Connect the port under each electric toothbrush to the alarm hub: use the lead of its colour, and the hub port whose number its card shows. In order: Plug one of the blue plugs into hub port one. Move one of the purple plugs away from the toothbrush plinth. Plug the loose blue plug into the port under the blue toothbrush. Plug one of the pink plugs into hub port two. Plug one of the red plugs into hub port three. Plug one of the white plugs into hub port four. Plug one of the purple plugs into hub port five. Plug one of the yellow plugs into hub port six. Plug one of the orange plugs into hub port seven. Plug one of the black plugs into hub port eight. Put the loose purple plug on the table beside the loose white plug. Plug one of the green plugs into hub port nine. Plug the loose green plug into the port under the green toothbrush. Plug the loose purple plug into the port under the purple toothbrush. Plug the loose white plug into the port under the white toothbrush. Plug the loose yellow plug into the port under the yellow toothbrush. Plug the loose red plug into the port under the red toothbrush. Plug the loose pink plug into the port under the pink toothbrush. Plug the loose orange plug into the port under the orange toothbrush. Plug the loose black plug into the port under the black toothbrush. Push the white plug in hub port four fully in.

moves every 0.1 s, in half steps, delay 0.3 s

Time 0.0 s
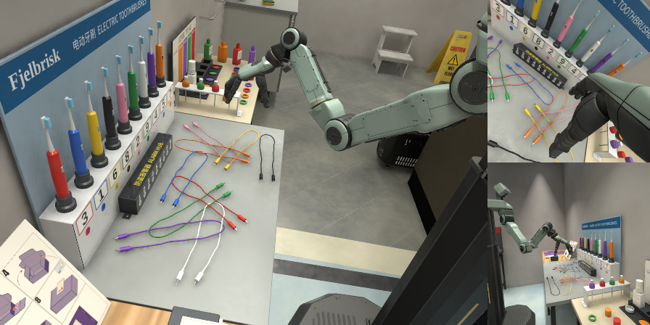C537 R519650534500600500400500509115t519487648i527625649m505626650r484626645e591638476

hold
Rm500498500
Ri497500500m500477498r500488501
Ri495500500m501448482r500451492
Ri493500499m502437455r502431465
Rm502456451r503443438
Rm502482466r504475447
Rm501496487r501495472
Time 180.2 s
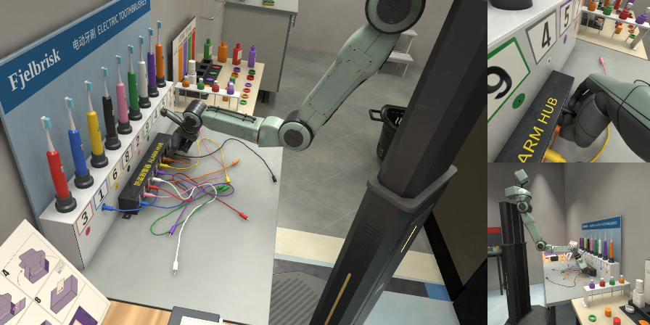C537 R453708522459589479513529595011t522535629i523576631m508553580r487550571e554637471

R508484500i500499500m500499504
R520468499r500500502
R536454497500498500500
R548440484502492500500
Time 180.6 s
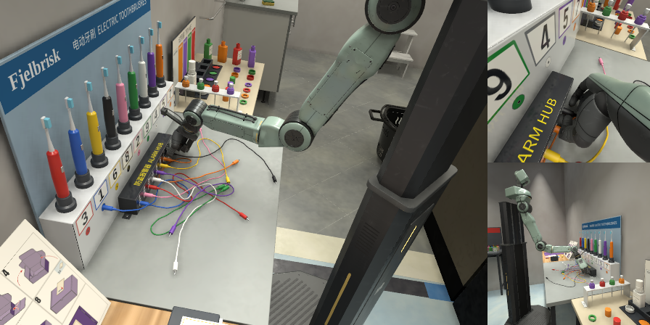C537 R453706522459588479513529595013t522534629i523579630m508553588r487549578e555637471

R550432467502484500500
R538426446504472499500
R525428426508460498500
R513442408508450500500
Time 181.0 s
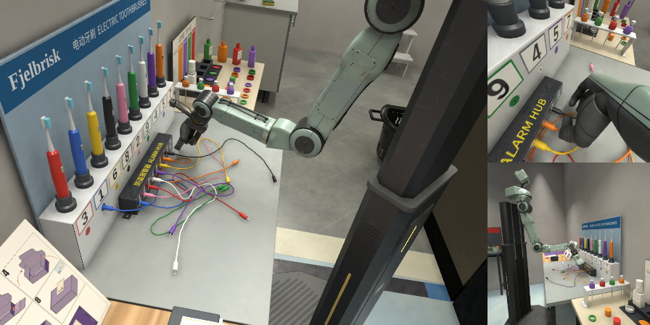C537 R462695520460589478509528596012t522534629i523579630m508552590r487549580e563639468

R504458396509442502500
R501474387511436503500
R504488380511434503500
R505496377510432506500
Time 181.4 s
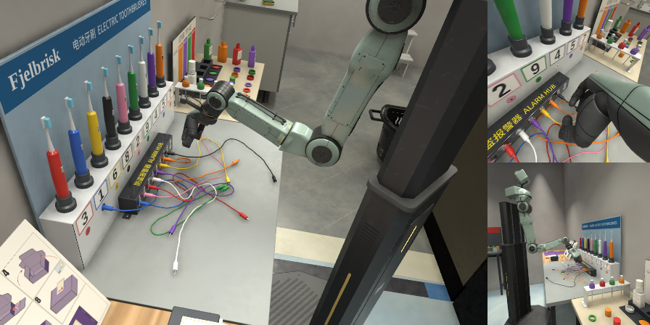C537 R467681502468590472479522595012t522534629i523579630m508552590r487549580e574642462

R503502378508432508500
R503512386506436509500
R504522396504442509500
R504538413502450510500
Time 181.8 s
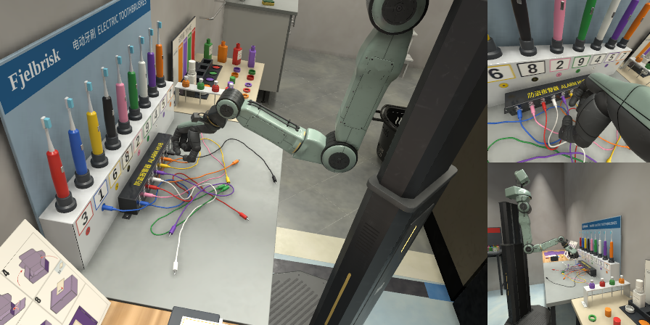C537 R469678476480593468434512575012t522534629i523579630m508552590r487549580e584643457

R503550425502458508500
R502554440501466506500
R502552450499472506500
R502540465499480504500
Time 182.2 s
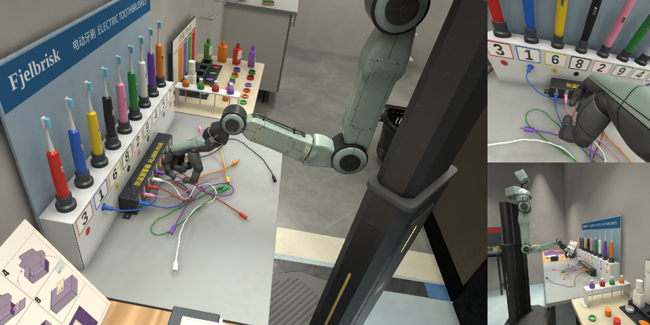C537 R470684455488593466409504542012t522534629i523579630m508552590r487549580e590643456

R501526477499488502500
R499512488
hold
hold
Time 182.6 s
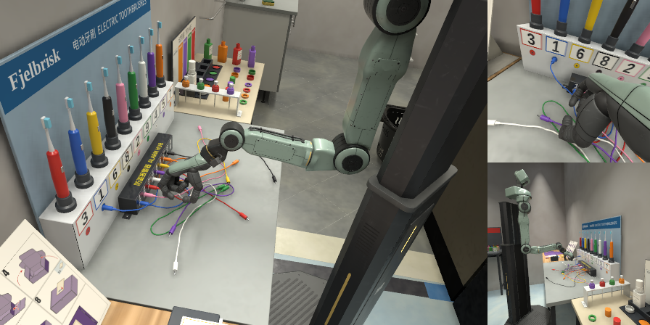C537 R470694445492593465403501525012t522534629i523579630m508552590r487549580e592643456

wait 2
R497502488504500499500
R494506475508502498500
R490512459512504497500
R490516449514506497500
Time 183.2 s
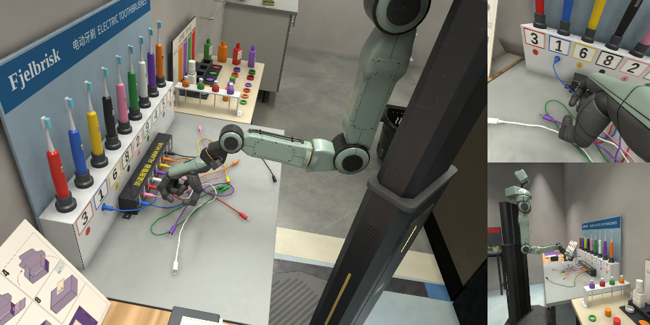C537 R470695444492593464403500524012t522534629i523579630m508552590r487549580e591643456

R492524459512506497500
R494532477
R498538490502500500500
R500542498
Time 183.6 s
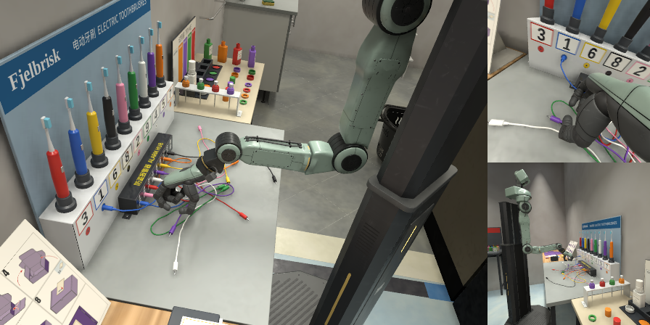C537 R469698436493596472404500527012t522534629i523579630m508552590r487549580e589643457

R500544500
R500542500
R500534500
R500522502
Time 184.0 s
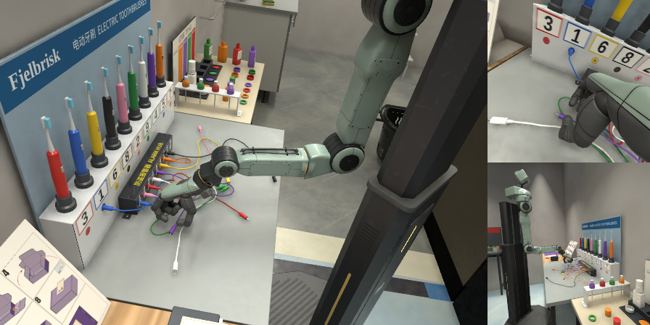C537 R468706433493597475404500528012t522534629i523579630m508552590r487549580e586643456

R500510502
Ri500499500
Ri501495500
R500506500
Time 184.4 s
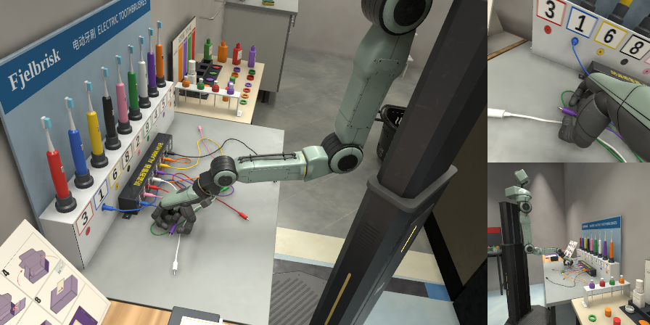C537 R468713433493597475404500528013t522534628i523579630m508552590r487549580e585643456

Ri501495500
Ri500495500
Rt500499501
R500506500i500495500
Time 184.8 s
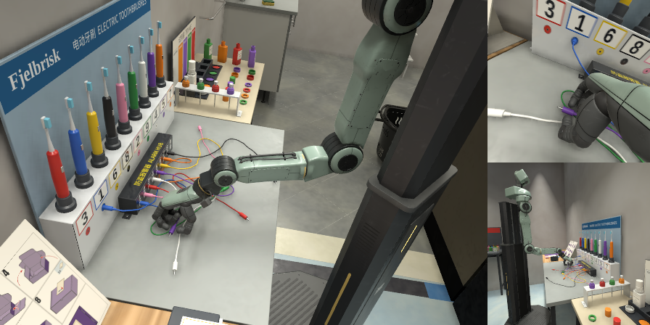C537 R468713433493597475404501528010t522534628i524574630m508552590r487549580e585643456

Ri501495500
Ri501495500
Ri501495500
Ri500495500
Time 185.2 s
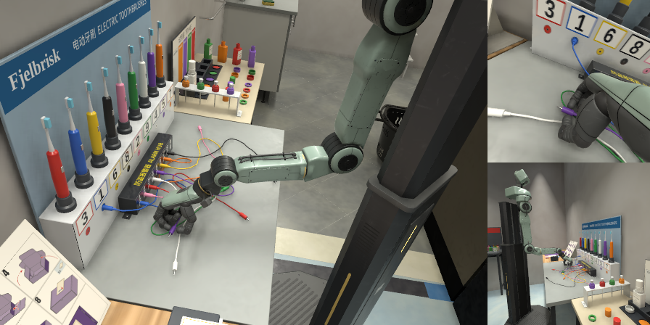C537 R468713433493597475404501528008t523534628i524569631m508552590r487549580e585643456

Ri500495500
Rt500501500i500499499
Rt500506499i501495497m500500497r500500498
Rt501510497i502492495m500499496r500500496
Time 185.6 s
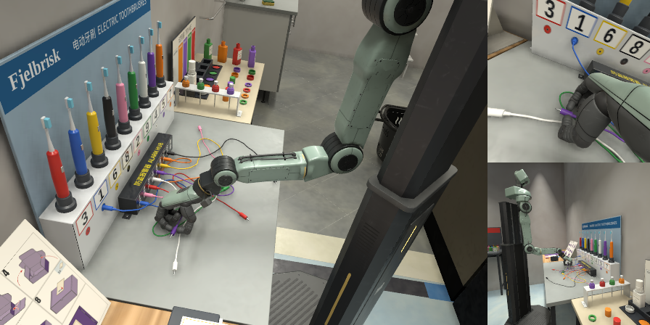C537 R468713433493597475404501528005t523534628i525563631m508552590r487549580e585643456

Rt500510497i502490494
Rt500510497m500500496r500500496
Ri501488493m500500496r500500497
Rt500510496m500500496r500500497
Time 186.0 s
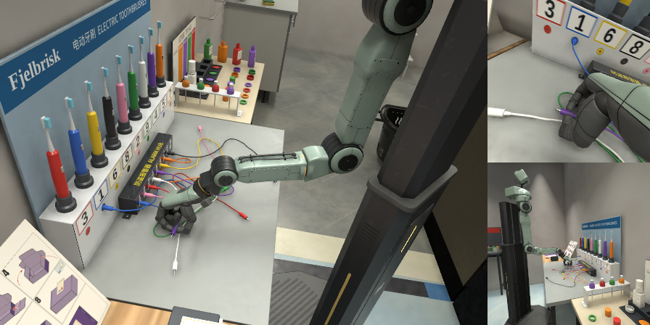C537 R468713433493597475404501528001t523537628i526563631m508552587r487549578e585643456

Rm500500496r500501497
hold
Rm500500497r500501497
hold
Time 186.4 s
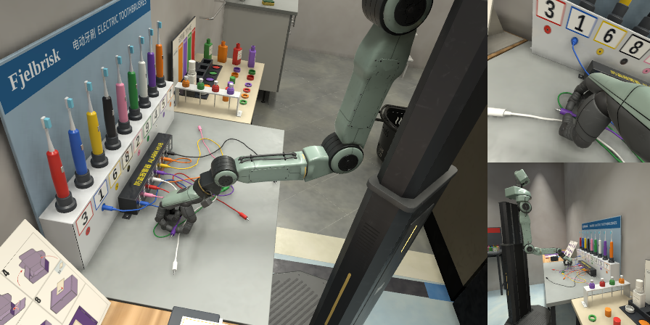C537 R468713433493597475404500528000t523538628i526563631m508551582r487549573e586643456

R500500500m500501498r500501497
R500492498
R495478489500502500500
R490464476500504500500t501511495i502487492m500502498r500501499
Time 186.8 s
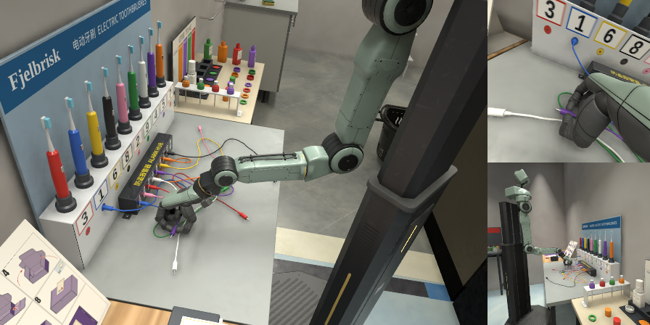C537 R468713433493597475404500528000t523538628i526563631m508552578r487550570e586643456

R482458453498508500500
R475460432496510501500
R472474418496512501500
R469490413496514501500
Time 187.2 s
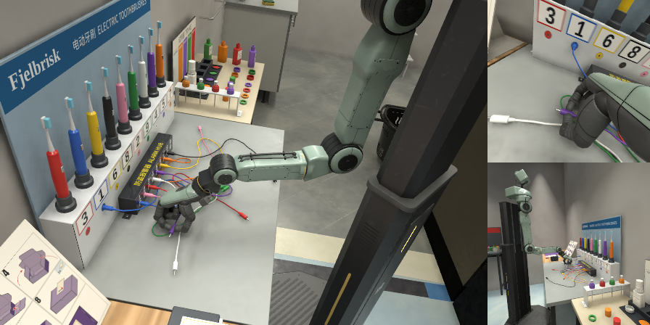C537 R467709431493597475404500529001t522538629i526563631m508553577r487551568e585643456

R473506420496512501500
R478516435497508503500
R485524454497506503500
R491528473498504500500
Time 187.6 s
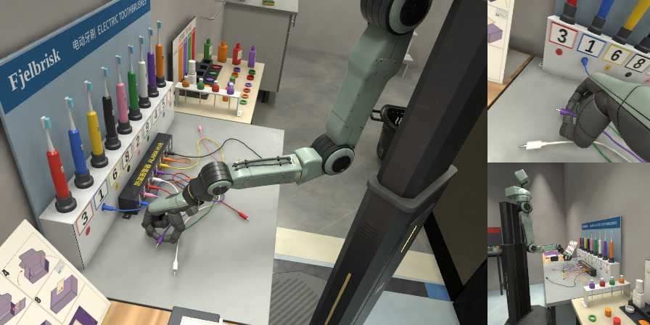C537 R461703413489596473408500538001t522538629i525562631m508554575r487552567e576642452

R495528487498502500500
R500526498
R500518502
R500512502
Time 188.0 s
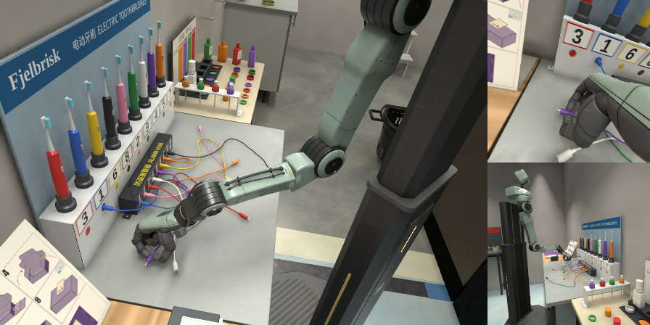C537 R457708402487595473410500543001t522538629i525562631m508554575r487552567e569641447

R500506500
hold
hold
Rt501508497i502490495
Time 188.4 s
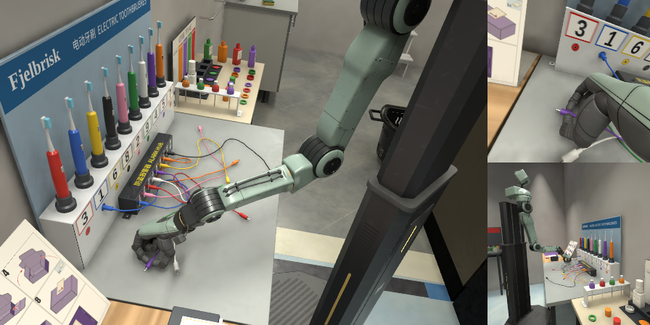C537 R457712402486595472410500544001t522538629i525562631m508554575r487552567e568641447

Rt500503499i500497498
Rt500499500i499500500
Ri498501500
Rt501499499
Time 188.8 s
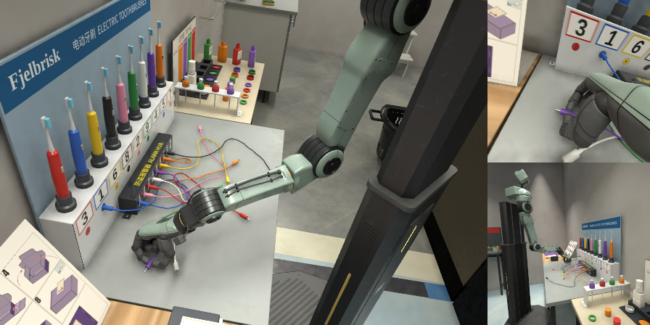C537 R457712402486595472410500544002t522538629i528562632m508554575r487552567e568641447

Rt500499499i499501499
Rt500497499i499503499
Rt500493501i498509499m500499504r500499503
Rt500493500i498514499m500498508r500499506
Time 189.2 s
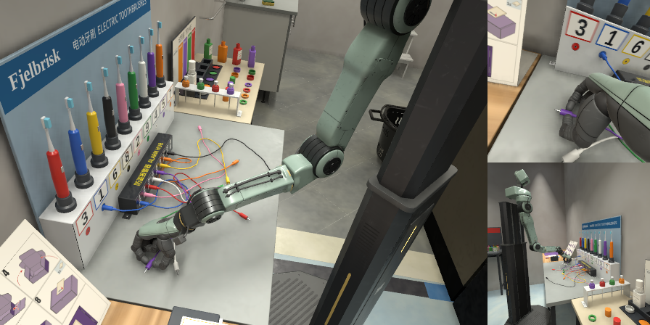C537 R457713402486595472410500544004t522536629i526564632m508554575r487552567e568641447

Rt500497500i499510499m500498509r500499506
Rt500501500m500499508r500499507
Rt500503500m499500506r500499506
Rt500503500r500498505
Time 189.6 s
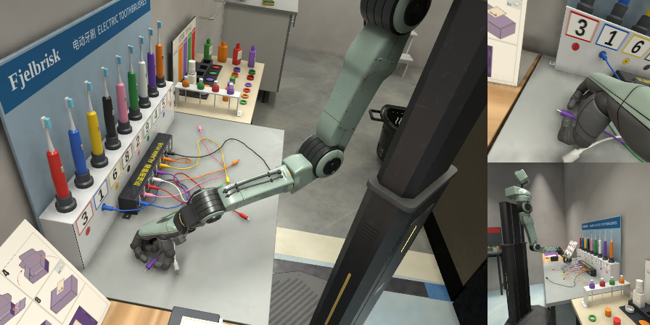C537 R457712402486595472410500544015t522530629i524573631m508553580r487551570e568641447

Rt500503500
Rt500503500
R500498500
R500492500m500500501
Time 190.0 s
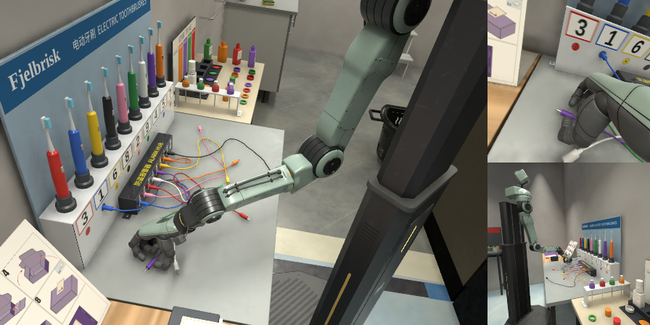C537 R457712402486595472410500544015t522532629i524578630m508552589r487549579e568641447

R500482502
R503472503500496500500
R504466507500492500500
R504470509500492500500
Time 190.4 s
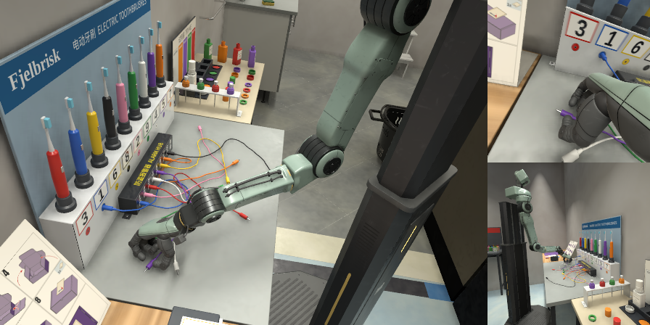C537 R457711402486595472410500544012t522535629i524578630m507552589r487548580e569641447

R504480509500492500500
R503490505500494500500
hold
hold
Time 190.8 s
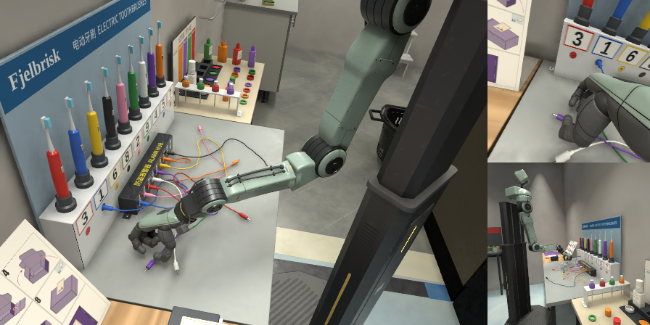C537 R457705404488595471408500539011t522535629i524578630m507552590r487548580e571641449

R500502498
R498502500e496490499
Re495482497
R500500500e495476497
